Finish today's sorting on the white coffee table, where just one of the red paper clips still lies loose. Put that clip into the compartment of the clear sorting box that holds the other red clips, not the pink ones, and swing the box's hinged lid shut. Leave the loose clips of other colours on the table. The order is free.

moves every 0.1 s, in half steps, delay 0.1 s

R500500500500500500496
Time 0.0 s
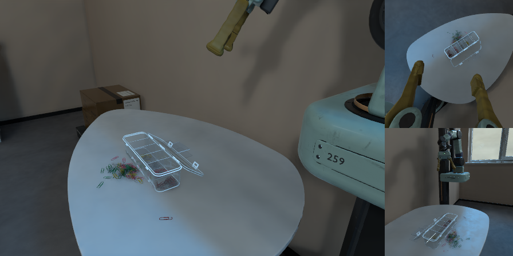C522 R512512377452587511528504596100e555442326

R496510498503494498500
R490524495508484493488
R480540491513472487500
R474554488517462482480
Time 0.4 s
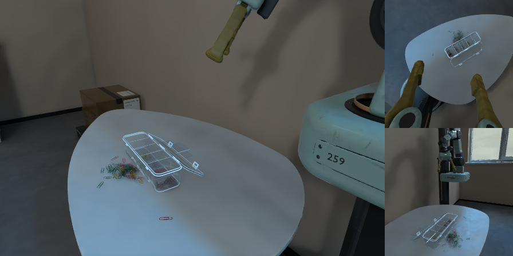C522 R510516376454588510521499598099e555443327

R470566485521454480500
R468572482521448480491
R467574480521446480500
R467574480519444481491
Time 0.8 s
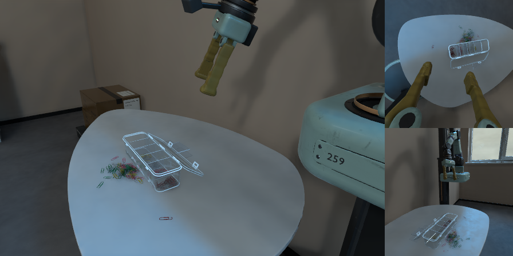C522 R504530373464593509486485598071e549445332

R469576479517444482500
R469576479516444484491
R468576477514444485500
R468576477512442486491
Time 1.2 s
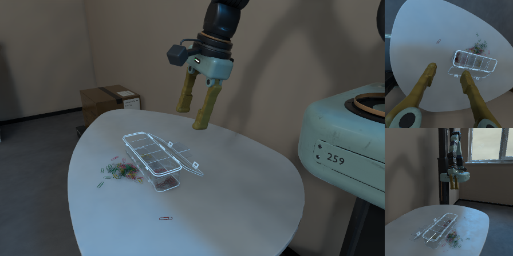C522 R498544369472596508451478584053e538450339

R469578476510442485500
R472578477508442486492
R474580476506442487500
R476582475505440485490
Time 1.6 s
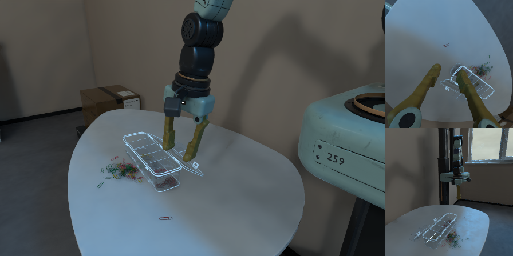C522 R491563364482598505416482551036e525461344

R475582478503442486500
R476582479501446486500
R478578487500454488500
R479572496499464491500
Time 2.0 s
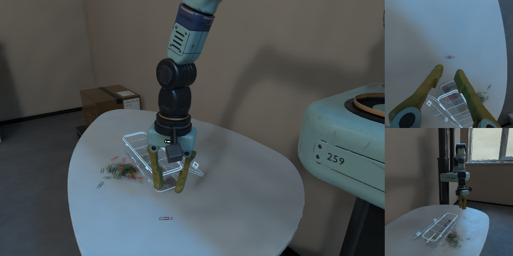C522 R487578360490600501402490517026e515476345

R483558503501478495500
R489542504501486497500
R493526504
R497514502500496500500
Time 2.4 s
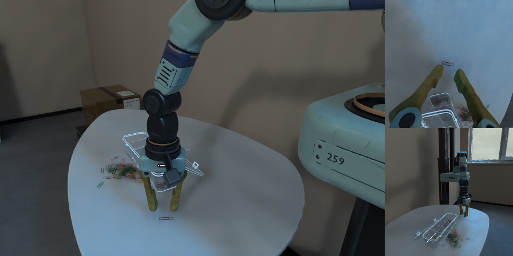C522 R483592360496600500400496497026e511490345

R498506501
hold
hold
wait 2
R502502492
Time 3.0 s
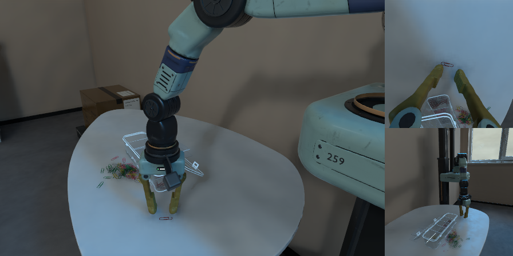C522 R483593360496600500400496496026e511493345

R503506486
R503510486
R502510492
R500508496
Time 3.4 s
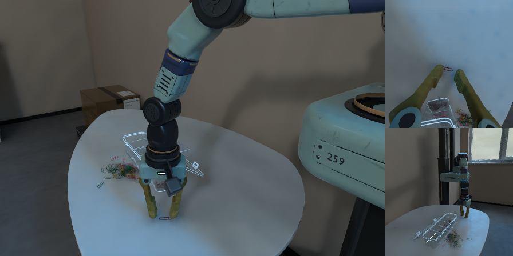C522 R483594358496600500400496496026e510493344

hold
hold
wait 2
R502504499
R502508499
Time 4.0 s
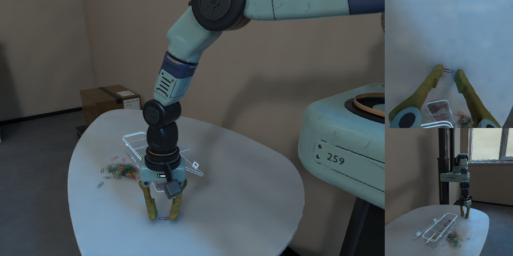C522 R483595357496600500400496496026e510494344

R502512499
R500514500
R502514499
hold
